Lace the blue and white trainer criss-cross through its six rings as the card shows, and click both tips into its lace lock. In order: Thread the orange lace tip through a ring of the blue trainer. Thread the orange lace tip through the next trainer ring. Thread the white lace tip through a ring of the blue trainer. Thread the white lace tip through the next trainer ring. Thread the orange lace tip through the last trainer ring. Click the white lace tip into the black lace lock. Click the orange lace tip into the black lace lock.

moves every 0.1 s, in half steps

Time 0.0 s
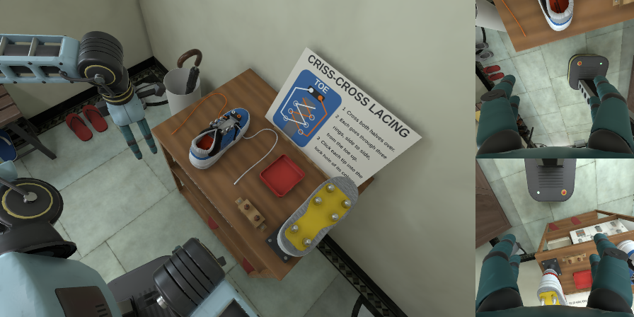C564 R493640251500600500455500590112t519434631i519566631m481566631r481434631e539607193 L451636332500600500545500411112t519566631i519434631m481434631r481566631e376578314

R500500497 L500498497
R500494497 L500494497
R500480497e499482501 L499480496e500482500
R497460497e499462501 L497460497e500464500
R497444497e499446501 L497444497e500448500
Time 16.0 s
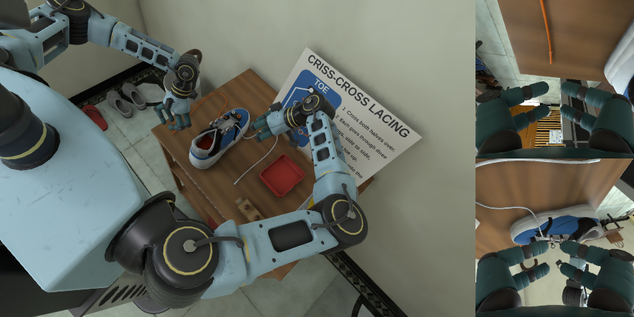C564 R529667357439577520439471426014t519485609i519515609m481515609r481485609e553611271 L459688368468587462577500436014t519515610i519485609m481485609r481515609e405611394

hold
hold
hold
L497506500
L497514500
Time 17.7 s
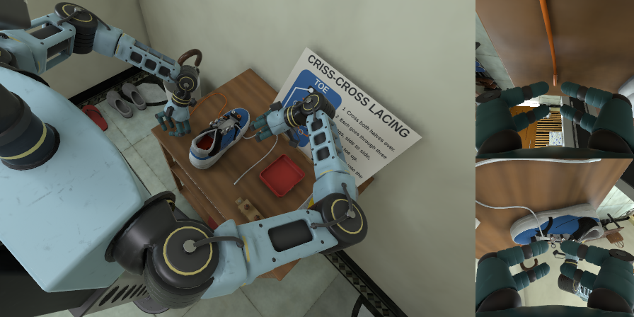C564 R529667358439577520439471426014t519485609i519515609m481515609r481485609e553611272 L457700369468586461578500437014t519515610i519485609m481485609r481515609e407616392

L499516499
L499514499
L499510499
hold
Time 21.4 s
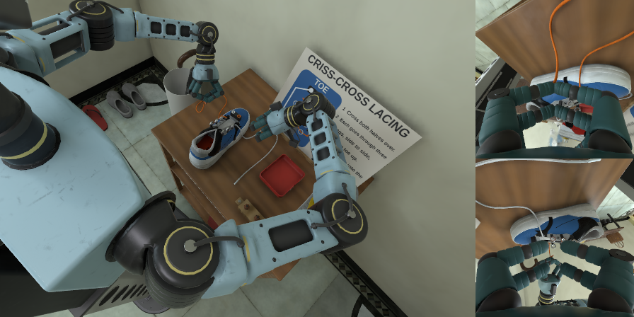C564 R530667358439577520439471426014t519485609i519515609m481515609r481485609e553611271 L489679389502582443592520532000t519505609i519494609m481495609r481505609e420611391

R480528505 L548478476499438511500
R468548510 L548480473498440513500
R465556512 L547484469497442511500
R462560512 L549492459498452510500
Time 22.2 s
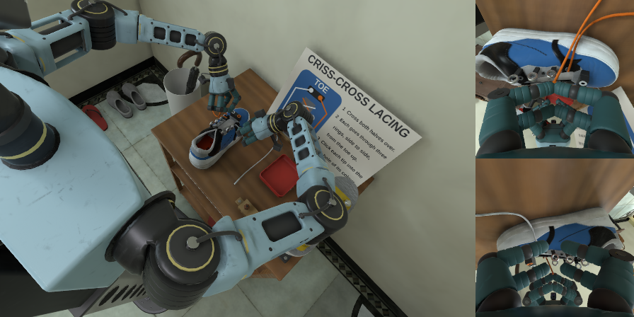C564 R520682361438576519440470426014t519485609i519515609m481515609r481485609e549618277 L508676375522583449561530574000t519505609i519494609m481495609r481505609e423610390

Lt500496497i500507495m500507495r500493495
hold
hold
L499498499
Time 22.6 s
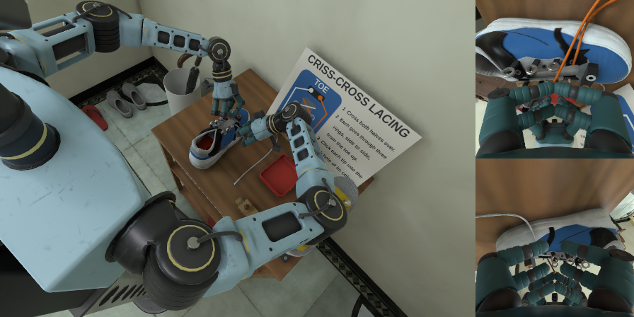C564 R520682361438576519440471426014t519485609i519515609m481515609r481485609e549618277 L510677372522583449561530574000t519505609i519494609m481495609r481505609e424611389

hold
R503496497 L502496496
R509492492 L509494492500498500500
R512492492 L510492491
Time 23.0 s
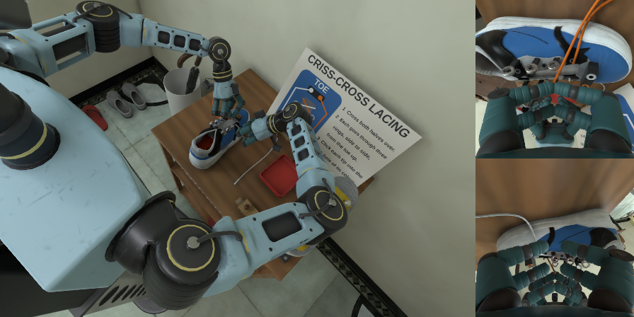C564 R521682361438576519440471426014t519485609i519515609m481515609r481485609e549618277 L511676372522583449561530574000t519505609i519494609m481495609r481505609e425611389

R509494492
hold
hold
hold
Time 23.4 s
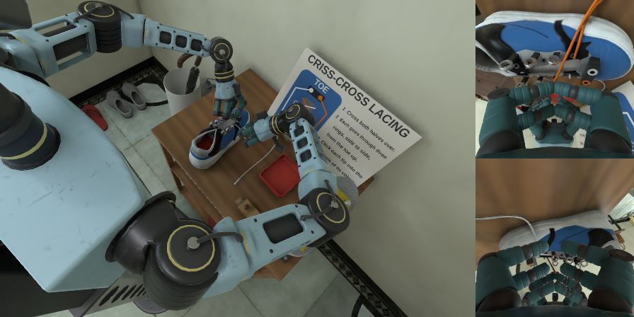C564 R522681360438576519440471426014t519485609i519515609m481515609r481485609e549618276 L512676371522583449560530574000t519505609i519494609m481495609r481505609e426611389

R494502500 L496510496e506500497
R490506501 L495520491
R486510502 L494528490
R484514503 L492526491
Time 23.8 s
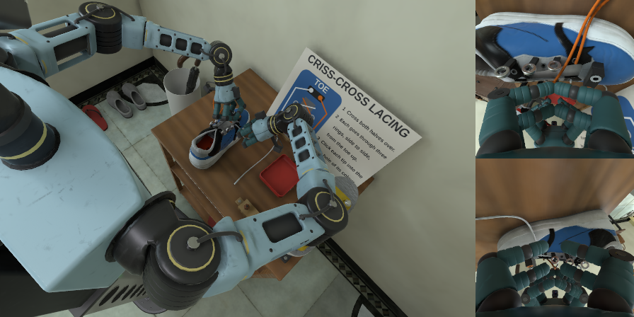C564 R521683361438576519440471426014t519485609i519515609m481515609r481485609e549618276 L512679370522583449560530574000t519505609i519494609m481495609r481505609e426611389

R483514505 L495520494
R483516505 L496512496501500499500
R480516505 L500506494
R481516503 L502502493
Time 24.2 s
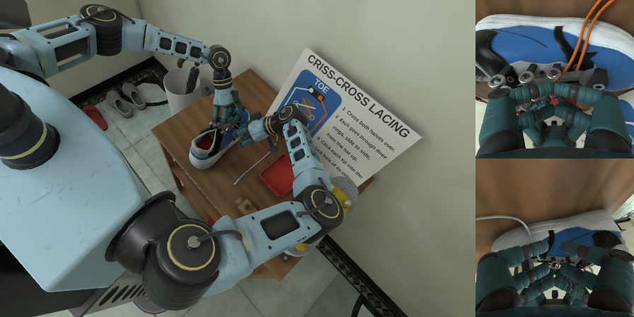C564 R518686362438576519440470426014t519485609i519515609m481515609r481485609e548620278 L511681369523583449560529574000t519505609i519494609m481495609r481505609e426612388

R483512505 L506500492
R486508505 L509500489
R488504505 L511498488
R490500504 L512498487
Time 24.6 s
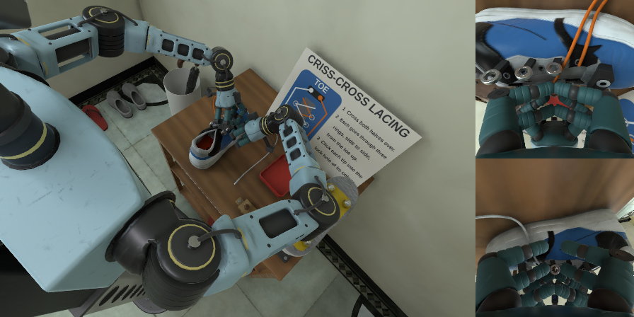C564 R516687363438576519440470426014t519485609i519515609m481515609r481485609e547621279 L513682367523583449560529574000t519505609i519494609m481495609r481505609e427613387

R490498504 L513498488
R493498504 L512498489
L506498492
hold
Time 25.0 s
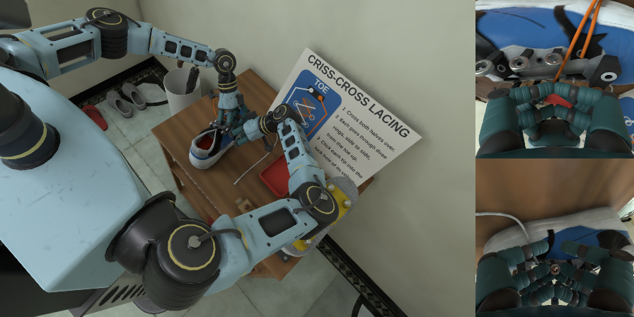C564 R515687363438576519440470426014t519485609i519515609m481515609r481485609e546621280 L515681366523583449560529574000t519505609i519494609m481495609r481505609e429613386

hold
hold
Rt500505500i500496501m500495500r500505500
L499500499
Rt500505500i500495500m500495500r500505500
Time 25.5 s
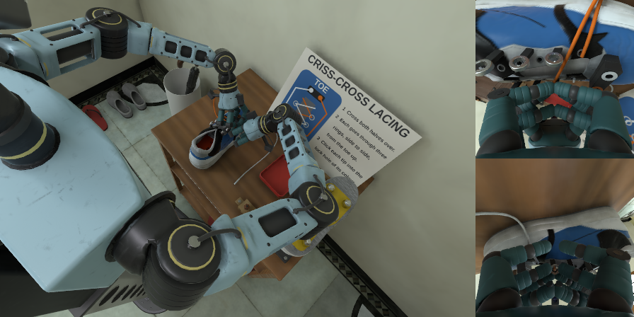C564 R515687364438576519440471426007t519489609i519512609m481511609r481489609e546621280 L515682366523583449560529574000t519505609i519494609m481495609r481505609e429613386

Rt500505500i500495500m500495500r500505500
Rt500505500i500495500m500495500r500505500
Rt500505500i500495500m500495500r500501500
Rt500502500i500497500m500499499r500501499
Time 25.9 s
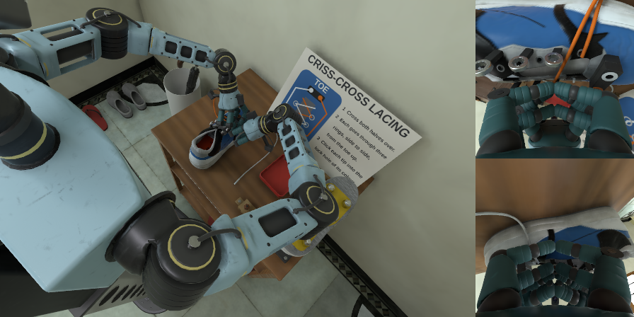C564 R515687364438576519440471426000t519494610i519508610m481508610r481491610e546621280 L515682366523583449560529574000t519505609i519494609m481495609r481505609e429613386

Rt500501499i500498498m500497497r500503497
Rt500500498r500504497
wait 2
Ri500499499
hold
Lt500499497i500503496m500503496r500497496
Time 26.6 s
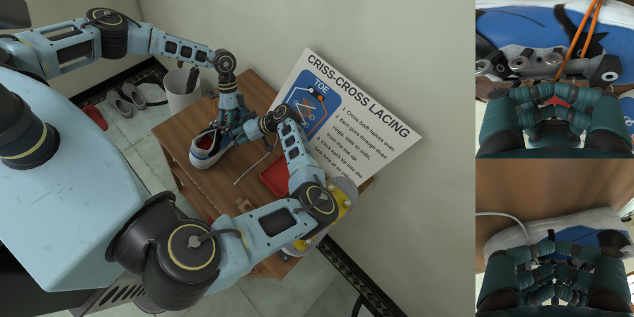C564 R515687364438576519440471426000t519494608i519507608m481508609r481491609e546621280 L515682366523583449560529574000t519505609i519494609m481495609r481505609e429613386

Lt500505500i500497499m500496499r500504499
Lt500509500i500492500m500491500r500509500
Lt500510501i500491501
Lt500506501
